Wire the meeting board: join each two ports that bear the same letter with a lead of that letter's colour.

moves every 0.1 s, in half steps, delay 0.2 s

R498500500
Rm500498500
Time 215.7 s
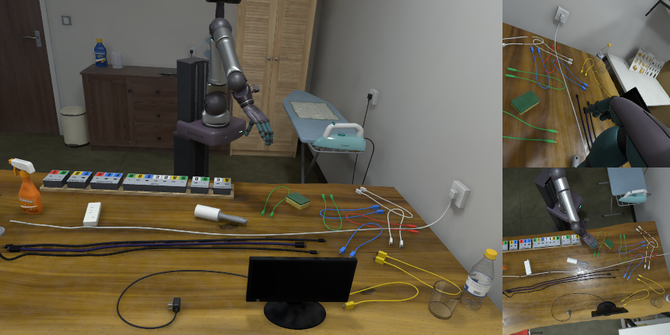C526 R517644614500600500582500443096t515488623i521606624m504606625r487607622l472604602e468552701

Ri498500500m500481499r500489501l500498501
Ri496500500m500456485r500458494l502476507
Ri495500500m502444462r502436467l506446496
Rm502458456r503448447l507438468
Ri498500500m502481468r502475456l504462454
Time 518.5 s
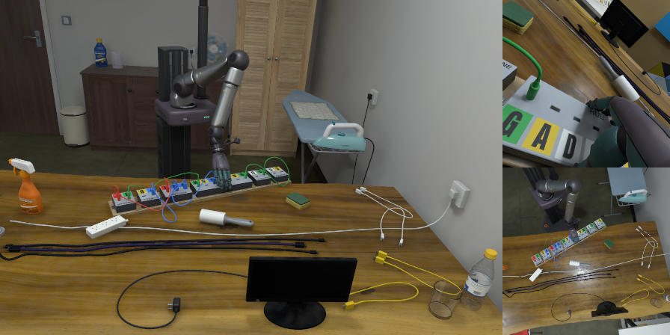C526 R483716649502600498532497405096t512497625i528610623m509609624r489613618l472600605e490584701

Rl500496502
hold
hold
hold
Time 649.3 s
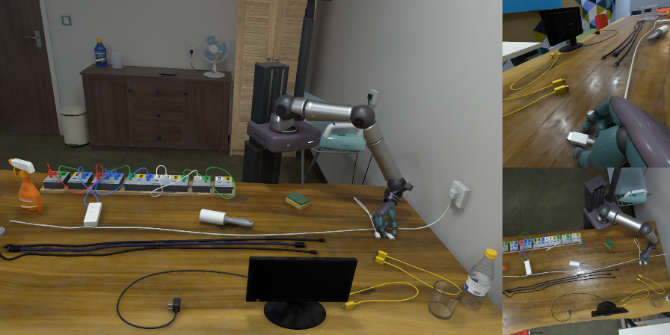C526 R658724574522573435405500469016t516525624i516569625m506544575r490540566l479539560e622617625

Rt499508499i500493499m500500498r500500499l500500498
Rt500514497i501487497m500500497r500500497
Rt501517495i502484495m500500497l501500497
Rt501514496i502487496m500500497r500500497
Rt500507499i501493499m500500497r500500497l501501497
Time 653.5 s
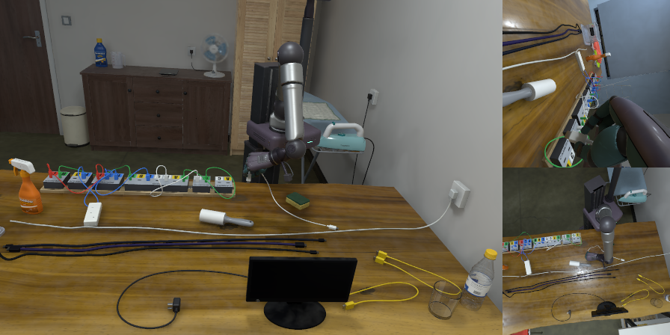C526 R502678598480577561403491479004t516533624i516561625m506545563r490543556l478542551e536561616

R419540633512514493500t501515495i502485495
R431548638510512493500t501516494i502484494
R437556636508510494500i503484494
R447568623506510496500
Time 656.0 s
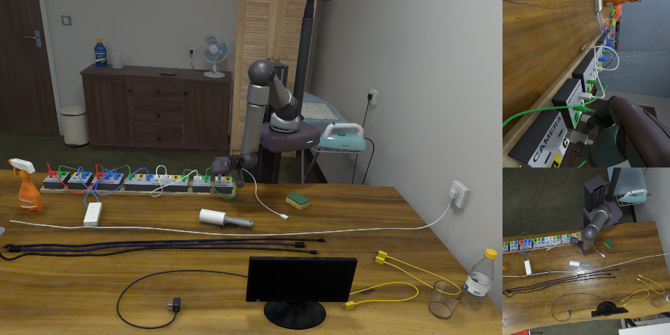C526 R478703640497563577400502495005t516533624i516561625m506545563r490543556l478542551e514580607

R500514502
R500510502
R500506502
R502506502
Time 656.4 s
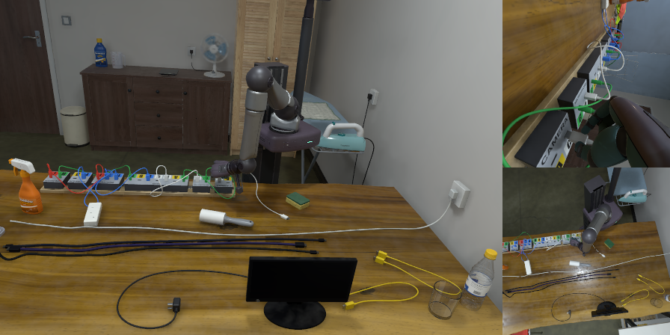C526 R478706640498561579400502495005t516533624i516561625m506545563r490543556l478542551e513583605

hold
R502504502t502508498i501492498
Rt502510497i501490497
Rt503512497i502488497
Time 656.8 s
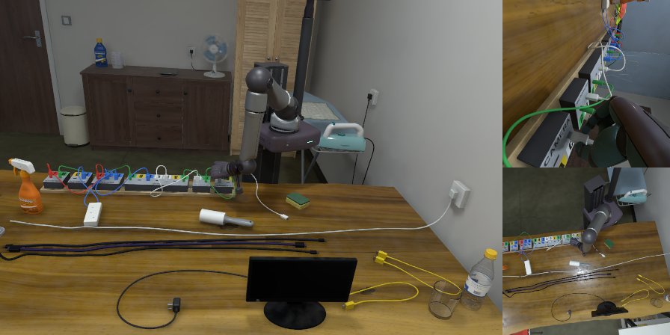C526 R478706640497561579400502495005t515533624i516561625m506545563r490543556l478542551e513584605

Rt502514496i502487496
Rt503515495i503485495
Rt503520493i504480492
Rt504526489i505474488
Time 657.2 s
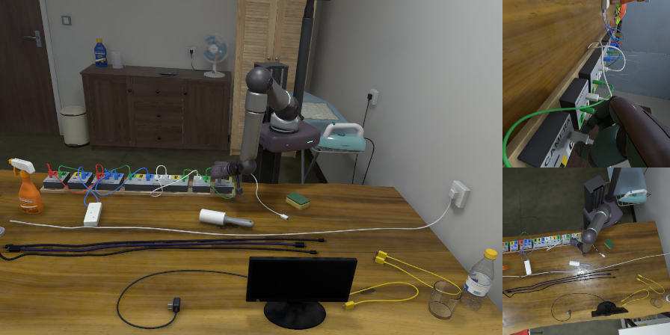C526 R478706640497561579400502495004t515534624i516561625m506545563r490543556l478542551e513584605

R502504504500502500500i504473488
R504504504t504527488i504472487
R506504504i505473488
R502506502
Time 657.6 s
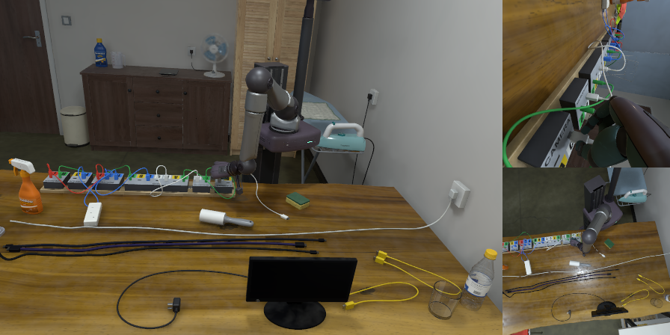C526 R478706640498561579400502496002t515535624i516561625m506545563r490543556l478542551e513584605

R496508502t504526489i505472487
R498508502
R502506504
R504506504
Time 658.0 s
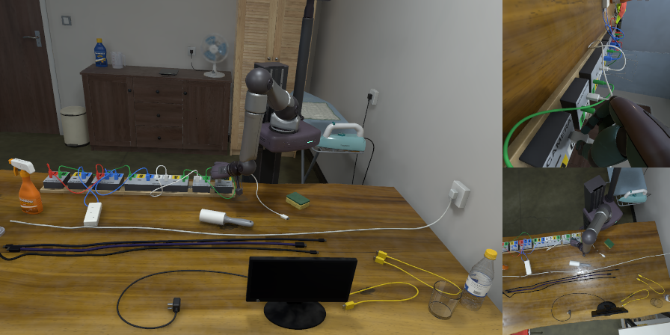C526 R478707640498561579400502496002t514536623i516561625m506545563r490543556l478542551e513584604

hold
hold
R502502502t503513496i502485495
R500500502t501500500i500499500
Rt500498500i500502500
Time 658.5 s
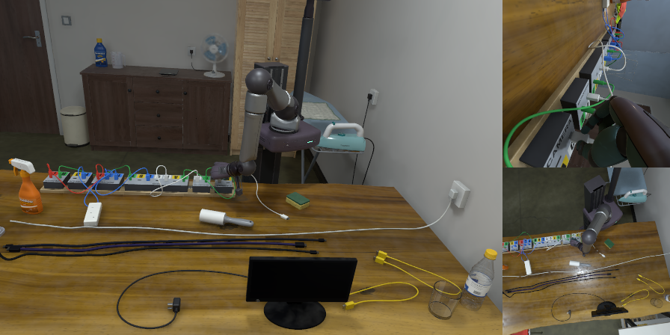C526 R478707640498561579400502496002t514536624i516561625m506545563r490543556l478542551e513584604

R500500504496500500500t500496500i500504500
R498492506486498501500
R498484508474498501500i500502500
R499478510466498500500t500497500m500500502r500499502l500499501
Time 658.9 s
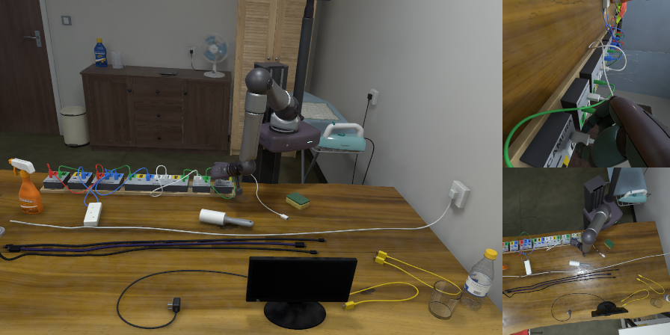C526 R478707640498563577400502496008t514532624i516565625m506545563r490543556l478542551e513583605

R499478512464498500500t501497500m500498507r500498506l501498505
R499478512464496500500m500498508r500499505l500499503
R499480512466496500500t500498500m500499507r500499503l501499505
R499484510476498499500i499500500m500500505r500500502l501499504
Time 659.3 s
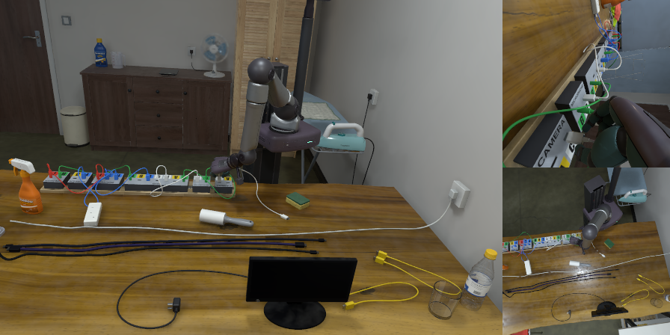C526 R477704641496578563400500494011t515529624i516566625m506543568r490541561l478540555e515574611

R500492506m500500502r500500502
Rm500500502r500500502l500499502
Rt500500501m500501502r500500502
Rr500500502l500500501
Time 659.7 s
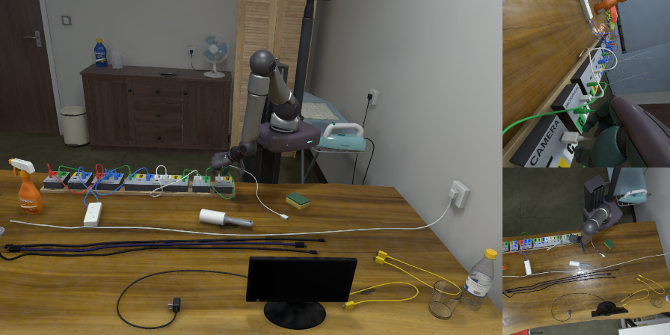C526 R477702642496584554400500493012t515528624i515566625m506543573r490541563l478539559e515570615

Rt500504500i500495500r500499503
R500500500t500506500r500499502
R502498498i500495500
Rt500504500i500495500
Rt500505500i500495500
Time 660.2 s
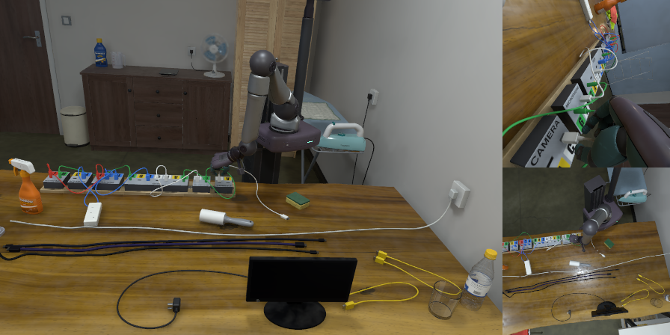C526 R477702641496584554400500493005t515532624i515562625m506544574r490540566l478539560e515570615

Ri501495500
Rt500505500i501494500
Rt500505500i501494500
Rt500503500i500496500
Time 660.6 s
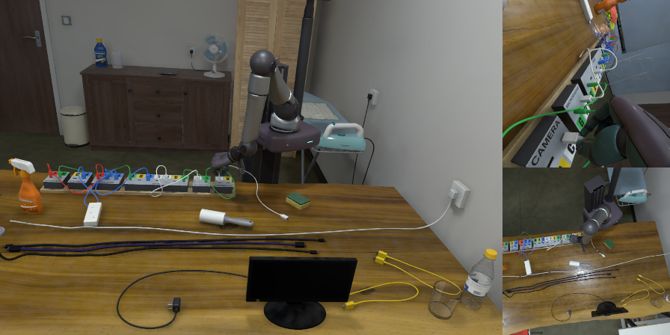C526 R477702641496584554400500493000t515537625i516556626m506544574r490540566l478539560e516569615

Rt501509497i501490497m500500499r500500499l501500499
R500502502t502518494i503481493m500500497r500500497l501500497
R502504502t503524491i505476490
R504506502m500500497r500500497
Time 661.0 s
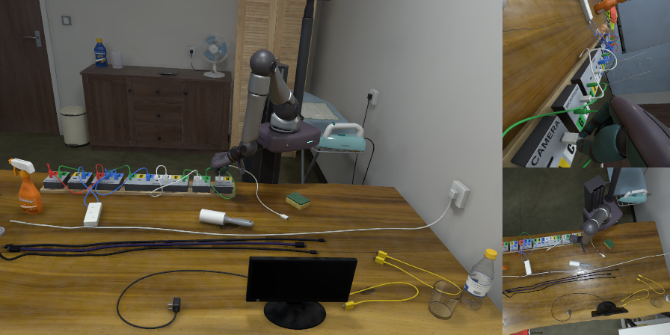C526 R477702641496584554400500493000t515538625i516554626m506544573r490540565l479539559e516569615

R506508502m500500497r500500497l501500497
R506512502m500500497
R504514502m500500497r500500497
R504516504t505518494i503482493m500500497r500501497l500500498
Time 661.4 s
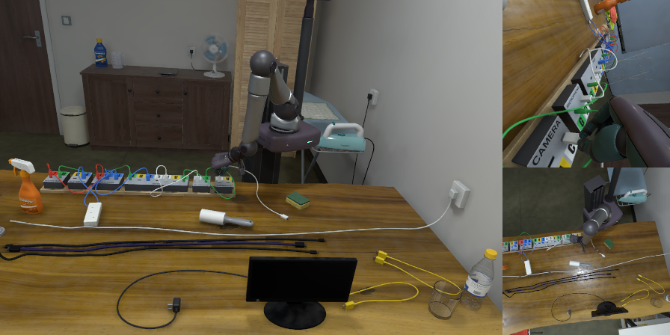C526 R478703641496584554400500493000t512540624i516553626m506544569r490540561l479539555e516570614

R504518504t504512497i502488496m500500497l500501498
R506516504t504509497i501490496r500502499l500501500
R506516504t504511497i500489496m500500501r500501501
R504514506t505513496i502488496m500500501
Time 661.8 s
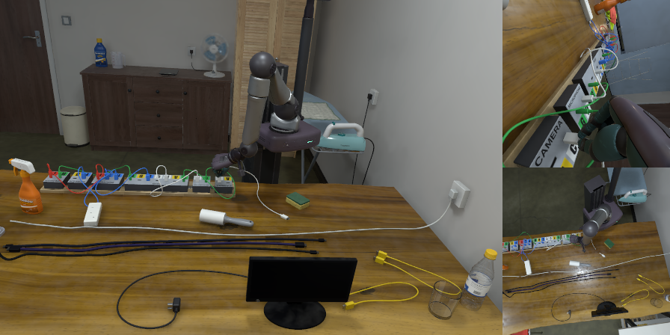C526 R478704641495584554400499493000t511539625i517552626m506544566r490541559l479540553e515571613

Rt505516495i503487495
Rt504517495i502485495
Rt505518494i502484493r500501499
hold
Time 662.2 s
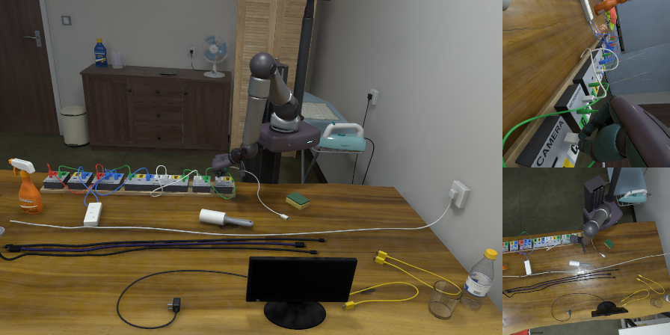C526 R478704641495584554400499492000t512539625i518552626m506544567r490541560l479540554e516572613

Rt505520493i503482492m500500499l500501499
Rt505521493i504481492m500501498r499500499
R502508504t504515495i502487495m500501500r499500500l501500500
R500500502t503499499i499502499m500499504r500500502l501498503e493496510
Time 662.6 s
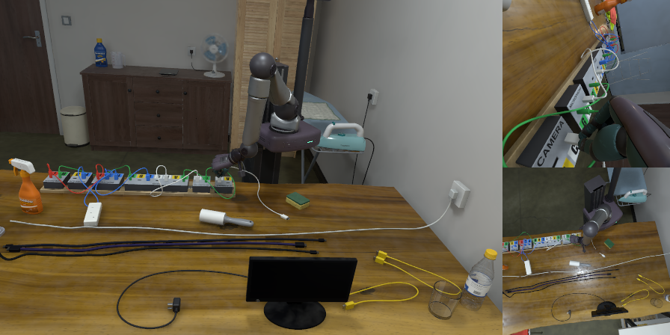C526 R478704641495584554400499492000t512540625i517552626m506544566r490542559l479541553e516572613

R500480494t503486500i499515500m500499508r500500504l500499503
R501458482t503483499i499517499m500499507r500500504
R504428464t501484499i499516499r500500503l500500502
R508410454t500493500i499507500r500500502
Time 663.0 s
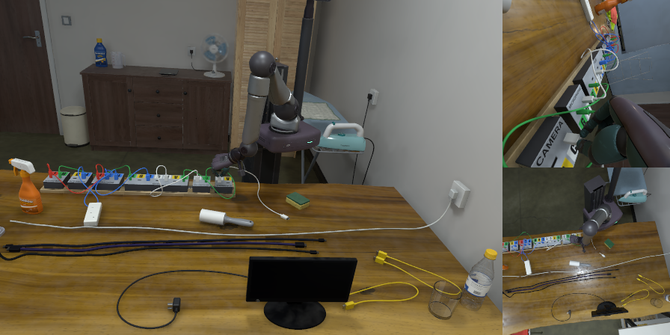C526 R478701639496584554400500493008t515530625i516563626m506543573r490542562l478540556e516568616

R506426464r500500502l500500502
R503460482l500500502
R500488496t500501500i500499500r500499501
Rr500499501
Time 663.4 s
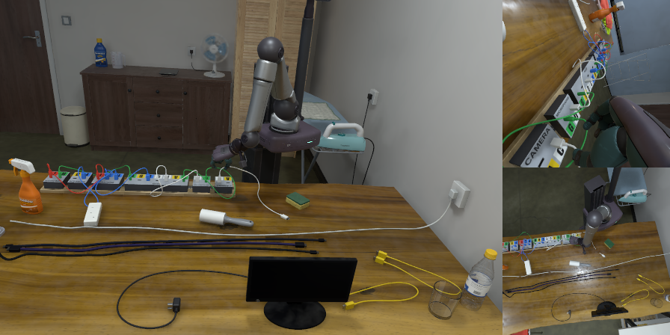C526 R479688633496584554400500493019t515523625i515571626m506543574r490542565l478540558e523558625

hold
Rr500499501
hold
hold
R500502500
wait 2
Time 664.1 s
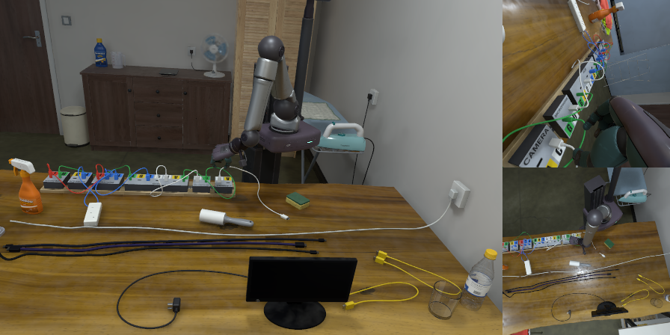C526 R479688632496584554400500493018t515523625i515570626m506543574r490540566l478540559e523558625

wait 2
Rt500498501i500503501
Rt499488502i499514502
Rt500476501i500526500
Rt500470498i500529497
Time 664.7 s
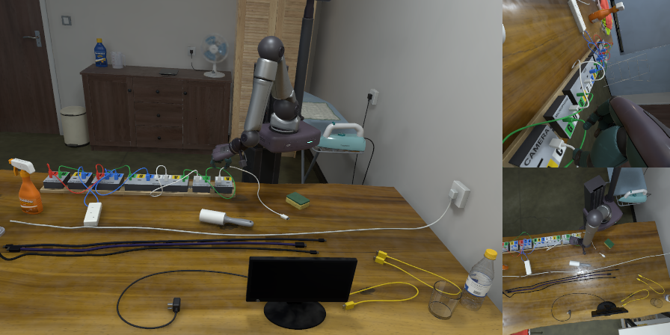C526 R479689632496584554400500493024t515520626i515575627m506543574r490540566l478540559e523558625

Rt501475496i501521496
Rt500486497
hold
hold
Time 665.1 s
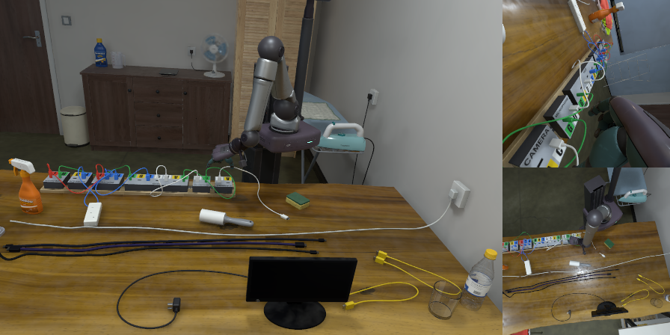C526 R479689632496584554400500493069t515490623i515604624m506543574r490540566l478540559e523558625

Ri500501500
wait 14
R500484502t501510501i500490502
R506468498498498500500t501516500i500482498
R529454482498486500500t500515498i500483497
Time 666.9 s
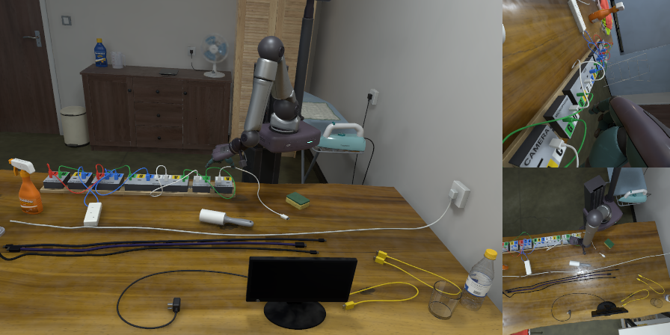C526 R479688632496584554400500493068t515490623i515604624m506543574r490540566l478540559e523558626

R560454465498474500500t500512493i500487488
R593476443496464498500t500512486i501488485
R614502430492462498500t501510486i501489488
R626522421486464495500t501511489i501490494
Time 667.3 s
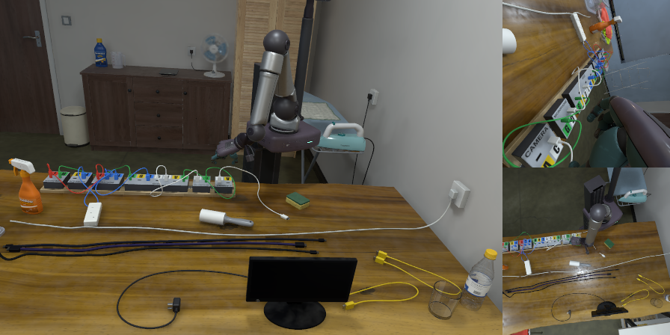C526 R487681627489585552402500480037t516510617i516581614m506543574r490540566l478540559e530551632

R628530421484466493500t501512495i501491499
R628530421479466489500i501489500
R626528423475468487500t501510499i501495499
R626528423471468484500i501495500e533510476
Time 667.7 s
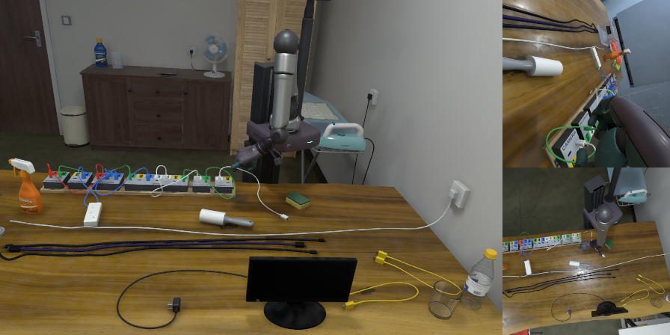C526 R512686610482591538410500457015t517525607i517566608m506543574r490540566l478540559e539553627

R624528423467470480500t500501500i500499499
R622530425463470474500t499495500i500495499m500500499r500500499
R616530428460470470500t500498500i500499500m500500501r500501500
R607530434460472468500i500498499m500500501r500501500
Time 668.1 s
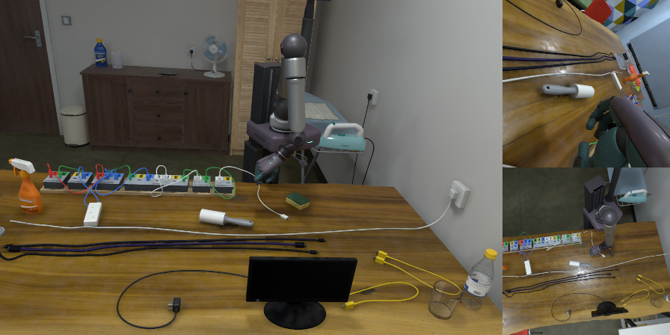C526 R531691597486597519418500442011t517527606i518564607m506543574r490540566l478540559e545555623

R593530443462474466500t501506498i501496498m500500498r500500498l501500499e500528460
R579528450464478468500t500501500i500499500m500501500r500499500l501500500e484536455
R566528458468480468500t500504499i500497500m500500499r500500499l501500499
R550524467472484471500t500501501i499503502m500500502r500500501l500500501
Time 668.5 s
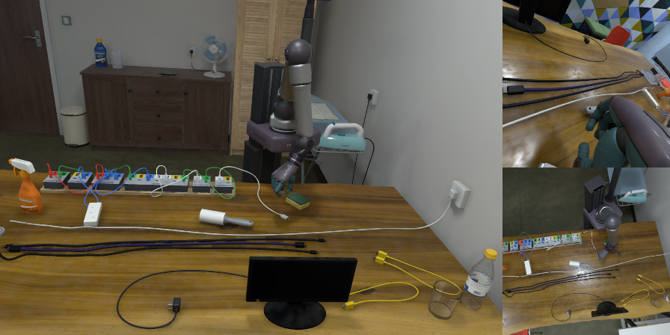C526 R550696585504600496429500430007t518529605i518560606m506543573r490540565l479540559e547560616

R535518476479488477500
R517510487487494485500
R508504496i500501500
hold
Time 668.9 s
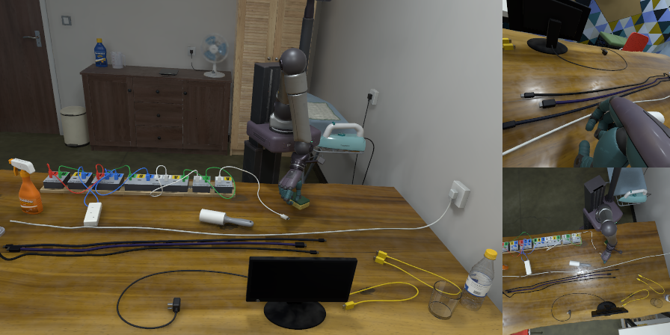C526 R558700580519597484435500424008t518531606i518563608m507543575r490540566l479540559e542566609

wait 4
R496498502
hold
hold
hold
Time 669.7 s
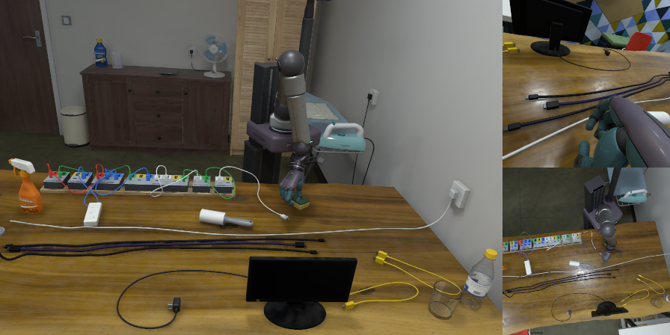C526 R558700580520597483435500424008t518531606i518563608m506543575r490540566l479540559e541567609

B499500500
B491498500
B478495500
B462492500
B450490500
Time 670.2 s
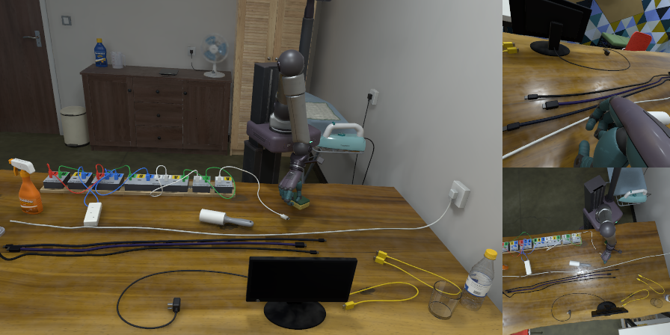C526 R557700581520597483435500424008t518531606i518563608m506543575r490540566l479540559e538566612

B444488500
B444488500
B450490500
B461492500
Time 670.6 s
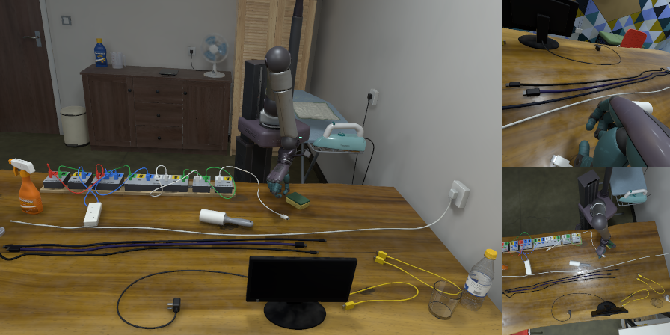C526 R542700598520596483435500424008t518531606i518563608m506543575r490540566l479540559e523566629

B475495500
hold
hold
hold
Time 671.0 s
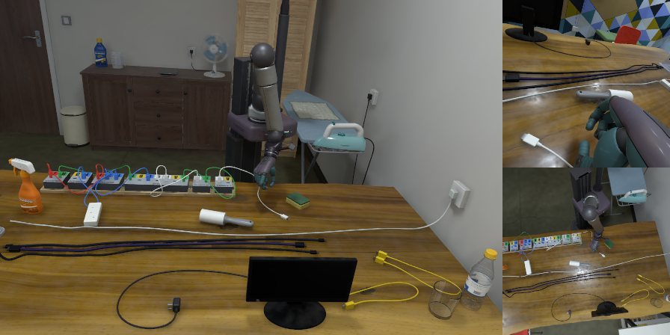C526 R532700610520596483435500424008t518530606i518563608m506543575r490540566l479540559e515567639

hold
hold
R500500502498500498500
R512512493491496490500
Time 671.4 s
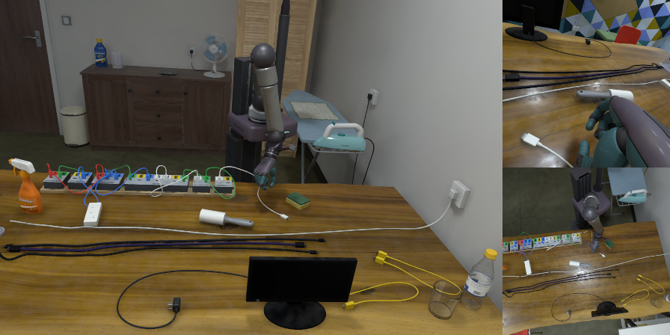C526 R533700608520597483435500424008t518530606i518563608m506543575r490540566l479540559e516567638

R523528485483490481500
R529544480479488473500
R531554480476486469500
R525564487481490473500
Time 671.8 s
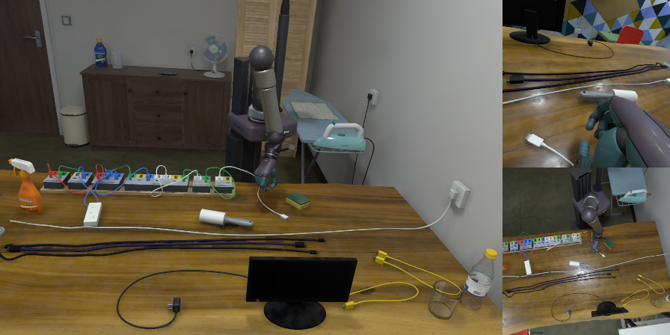C526 R536704606529593477438500421008t518530606i518563608m506543575r490540566l479540559e511574632

R520566491485492479500
R510548497491496486500
hold
R500504502
